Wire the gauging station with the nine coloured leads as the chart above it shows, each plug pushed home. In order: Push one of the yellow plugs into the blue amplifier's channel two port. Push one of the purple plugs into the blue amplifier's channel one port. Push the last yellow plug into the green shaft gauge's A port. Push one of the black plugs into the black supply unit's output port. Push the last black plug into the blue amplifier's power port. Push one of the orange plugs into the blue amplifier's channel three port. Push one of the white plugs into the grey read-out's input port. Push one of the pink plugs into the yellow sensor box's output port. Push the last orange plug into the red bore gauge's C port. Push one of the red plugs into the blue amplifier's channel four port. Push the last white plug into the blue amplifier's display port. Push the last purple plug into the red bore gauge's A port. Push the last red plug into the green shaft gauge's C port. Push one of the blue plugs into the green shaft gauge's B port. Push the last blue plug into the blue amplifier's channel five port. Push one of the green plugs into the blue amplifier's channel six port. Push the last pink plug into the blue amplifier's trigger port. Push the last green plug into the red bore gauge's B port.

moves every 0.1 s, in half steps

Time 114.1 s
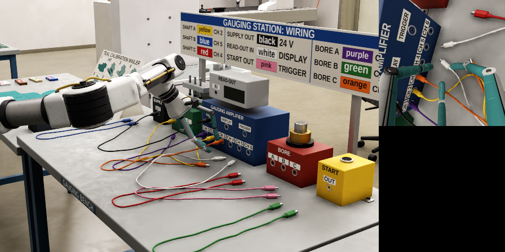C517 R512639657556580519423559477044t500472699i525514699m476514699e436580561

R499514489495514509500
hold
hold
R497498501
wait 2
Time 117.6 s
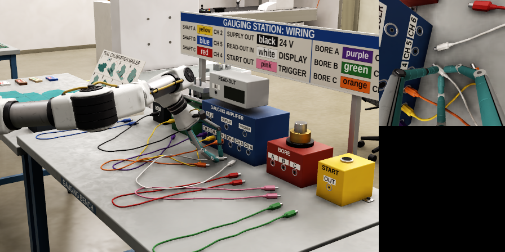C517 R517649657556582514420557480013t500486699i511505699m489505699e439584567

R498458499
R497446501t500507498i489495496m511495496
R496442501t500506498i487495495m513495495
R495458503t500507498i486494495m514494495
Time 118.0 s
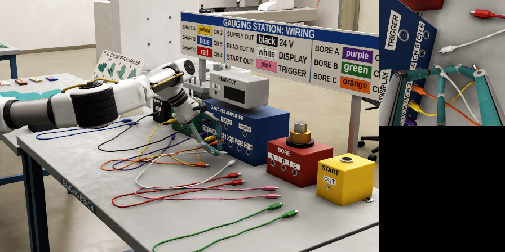C517 R517643657555582513420557480009t500491698i511504699m489505699e439582567

Rt500507497i485493494m515493494
R497490501t500508497i483492493m517492493
Rt500508497i482492493m518492493
hold
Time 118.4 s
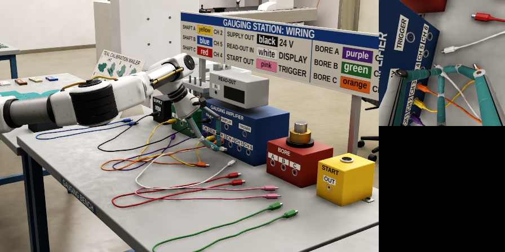C517 R517640657555582513420557480007t500493697i511504699m489504699e438581567

hold
R487480506501496496500e496494492
R475462513502492494500e494488487
R457436522506486489500e489478477
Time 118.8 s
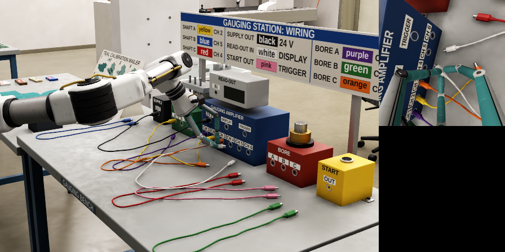C517 R516637658556581515422558478007t500493697i511504699m489504699e438580566

R444420530506482487500
R433406537507478485500
R426398545507478485500
R426394551507478485500
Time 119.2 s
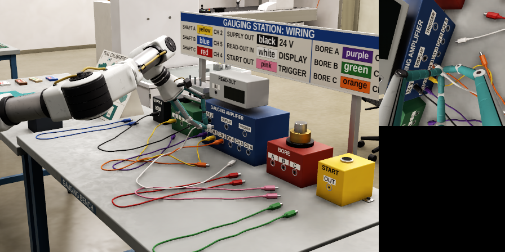C517 R506622665560576525430565472007t500493697i511504699m489504699e436575562

R435394556507478485500t500506498i481493492m518493493
R465404556507476485500
R498412552508478484500e497482508
R519432538507480485500
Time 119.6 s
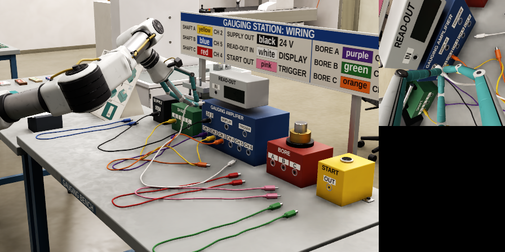C517 R501606674563569536439572467007t500493697i511504699m489504699e434571563

R525448527504484487500
R520464517503488492500
R511476510
hold
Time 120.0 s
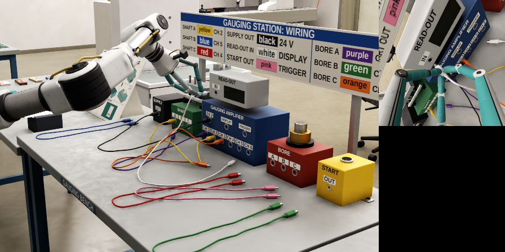C517 R504601677563566541444575464007t500493697i511504699m489504699e434569564

hold
R497496501501500498500
hold
Ri480494492m519493492
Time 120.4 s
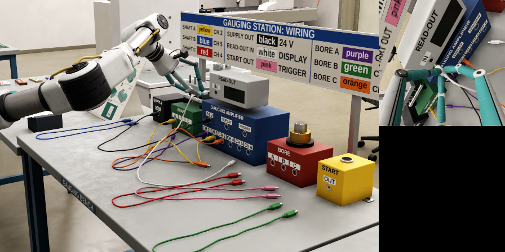C517 R505600677563566541445575464007t500493697i511504699m489504699e434570564

hold
R499496502499500502500
R504496506496498505500
R509494509495498509500
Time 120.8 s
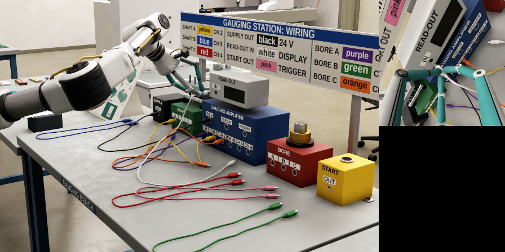C517 R505600677563566541444575464007t500493697i510504699m489504699e435569564

R513496511495496509500
R518498516496498507500
R525502521
R525506525
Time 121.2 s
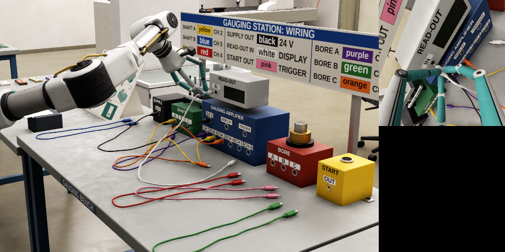C517 R509601680559570540441571461007t500493697i510504699m489504699e436569569

R518506521
R510504514t500505499m520494492
R506498506
R506496506
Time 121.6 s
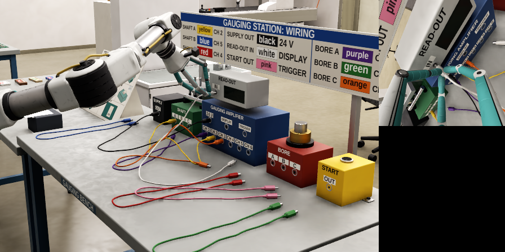C517 R511602682559570540441571461007t500494697i511505699m489506699e437570572

R508496507
R508496509m519492492
Rt500502499i481492492
hold
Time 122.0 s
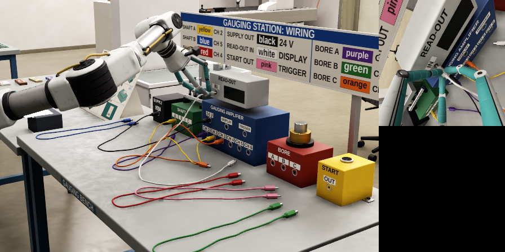C517 R511601682559571540441571461007t500496696i511507699m490507699e437570573

hold
hold
Rt500501500
R501500503
R494500498
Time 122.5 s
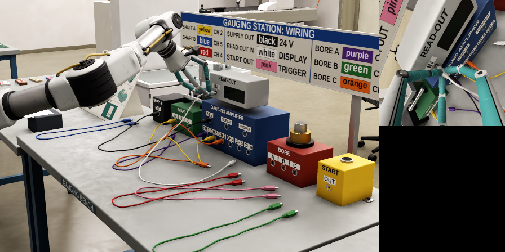C517 R511601682559571540441571461007t500495696i511507699m490507699e437570573

R487502494i480492492
R480500489i479492492
R477498488t500503499m521492492
Rt500504499
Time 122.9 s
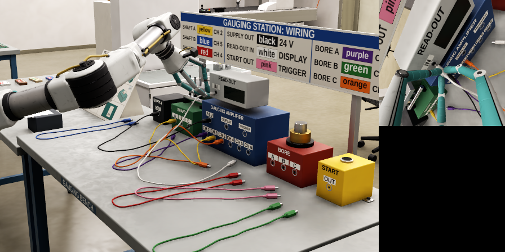C517 R509602681559570540441571461007t500494697i510505699m489505699e437570570

Ri480494492m521493492
Rm520494492
hold
hold
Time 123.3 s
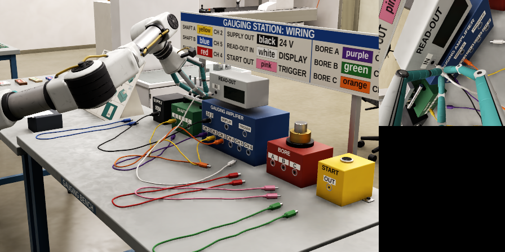C517 R508602680559570540441571461007t500494697i510505699m489505699e436570569

R497492501501498498500
R502488501
R504486501
R503490503501498498500
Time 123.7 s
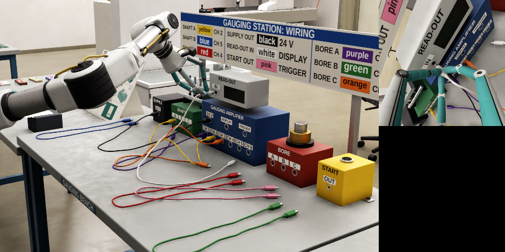C517 R509601680559570540442572461007t500494697i510505699m489505699e436570569

R504496508m521494492
R505502510
R507502511m520494492
R505502510
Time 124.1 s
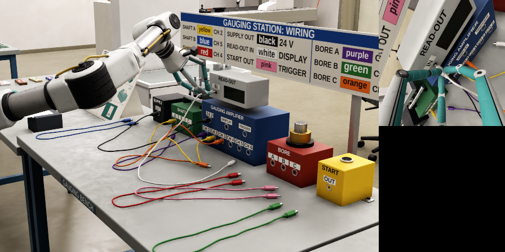C517 R510601681559569541443572461007t500494697i511505699m489505699e437570570

R504500508
R504498506
R504496506t500503499m521493492
R506494506i479493492
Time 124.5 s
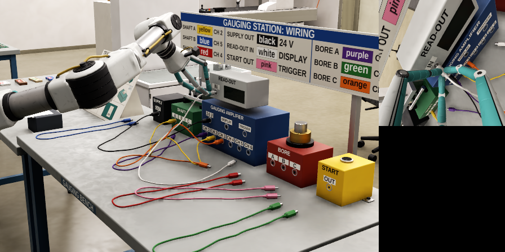C517 R511601682559569541443572461007t500494697i510506699m490506699e437570571

Ri480494492m520493492
hold
R501498504
hold
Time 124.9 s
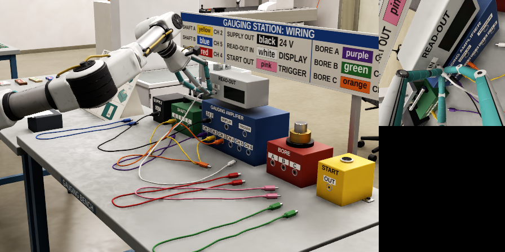C517 R512601682559569541443572461007t500495697i510506699m489506699e437570572

hold
R503498505
R504498506t500504499i476492490m524491490
R506498508t500505499i475491490m525491490
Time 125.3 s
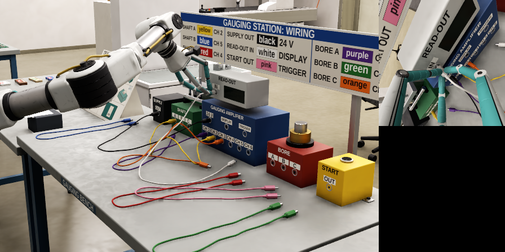C517 R512601682559569541443572461007t500495697i510506699m489506699e437570572

R506498508i476492490m524491490
R506496506
R506498506m524491490
hold
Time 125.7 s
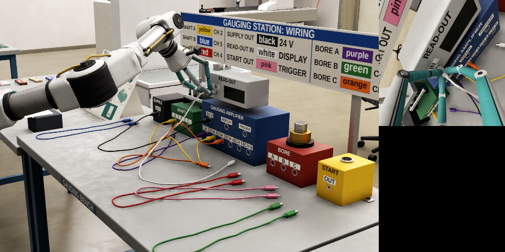C517 R512600683559570541443572461006t500496697i510507699m489507699e437570573

Rt500502499
hold
hold
R503500505501502498500i481492493m519492493
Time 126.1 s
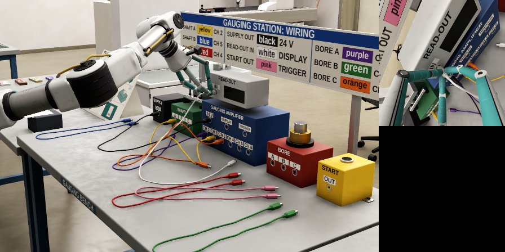C517 R512600683559570541443572461007t500496696i510507699m490507699e437570573

R501502504501502496500t500501500i493497498m507497498
R499508504504502495500t500499500i501500500m499500500
R496512501504502495500i501500500m499500500e498504487
R492514497504504495500t500497500i501501500m499501500
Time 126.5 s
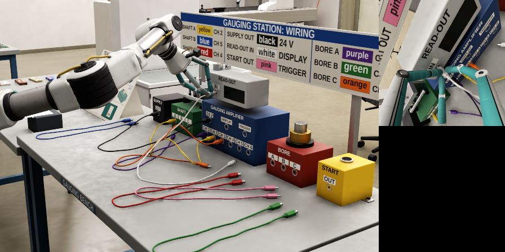C517 R513602683561568541444574462010t500495696i512508699m487508699e437571572

R489510496t500497501i501502500m499502500
R491508497t500493501i504503500m496503500
R494504498501502498500t500489502i505503500m496502500
Rt500488502i503501500
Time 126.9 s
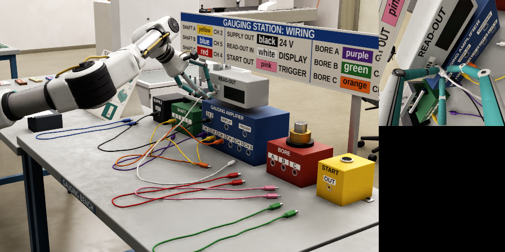C517 R512603682563566541444575464023t500485698i517511699m484510699e437570570

Rt500489502i500499500m499499500
Rt500497501
Rt500501500
Rt500503500
R497498501t500503500i498499500m502499500
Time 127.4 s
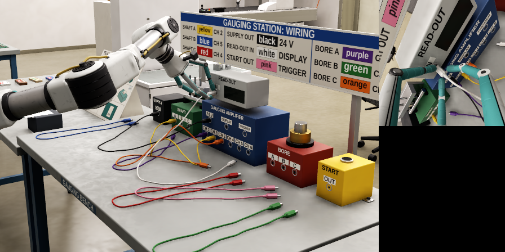C517 R512603682563566541444575464026t500480699i516510699m483510699e437570570

Rt500505500i496498500m504498500
R499500504t500505500i496498500
Rt500505500i496498500m504498500
Rt500500499i496497500m504498500
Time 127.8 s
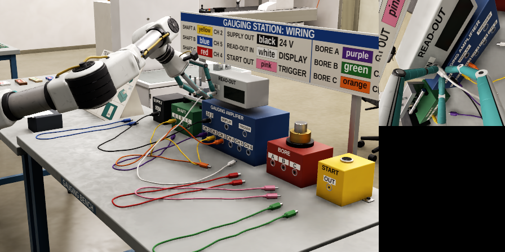C517 R512603682563566541445575464017t500485700i512508699m487508699e437570570

Rt500499500i500499500m504498500
Rt500506498i494496498m506497498
Rt500511497i490495496m509495496
Rt500511496i488494495m510494495
R499494502t500511497i487494495m512493495
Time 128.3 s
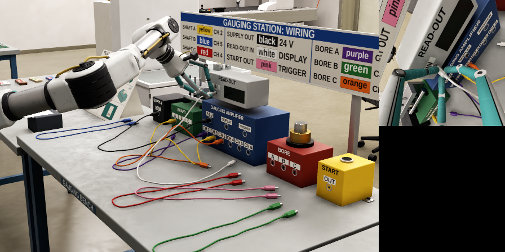C517 R512603683563566541445575464013t500487699i511506699m489506699e437570570

R499490502t500511497i486493495m513493495
R499490502t500512497i485492494m514492494
Rt500511496i483490493m516490493
Rt500511496i481489491m518489492
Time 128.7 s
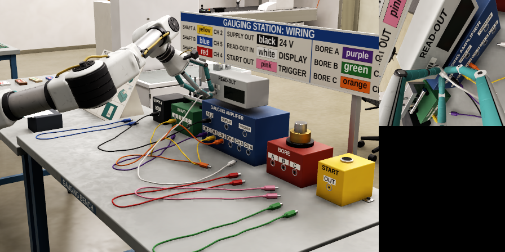C517 R512602683563566541444575464011t500490698i511507699m489506699e437570571

Rt500511496i480489491m519489491
Rt500511496i478488490m521488490
Rt500512496i477488490m522488490
Rt500513495i476487488m524488489
R501496504t500514495i474487488m525487489
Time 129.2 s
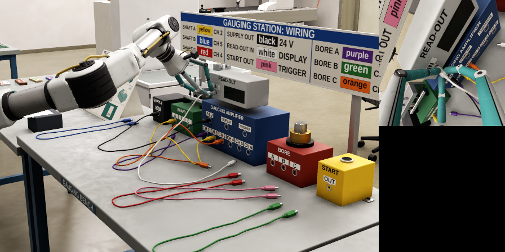C517 R512602683563566541444575464010t500491698i510506699m489506698e437570571

R503496505t500515495i473486487m527487488
R504496506t500516494i472486486m528486486
R508496507i470485485m530485485
R511498510t500516494i469484484m531484485
